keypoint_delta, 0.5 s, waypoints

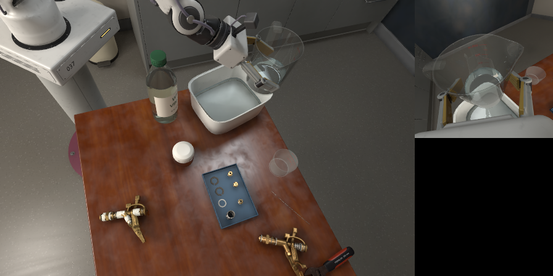R 214 484 471, 84 54 3, 0 4 -100, 115. Camera 1440, 8 89 46, 100 -8 0

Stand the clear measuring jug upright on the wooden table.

R413497325438509549530496585
